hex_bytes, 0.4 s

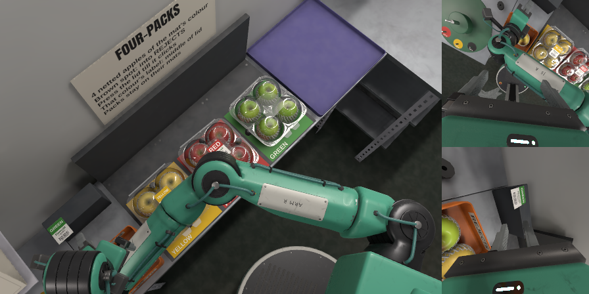R -374 1043 84, -54 61 58, -43 -79 44, 31. L -214 787 -1, 0 100 0, 40 0 92, 110. Base. Camera 1193, 0 95 32, 100 0 0

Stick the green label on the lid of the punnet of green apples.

9D88159AA63B8187F5B7F7FE7F4800800800800000800800800
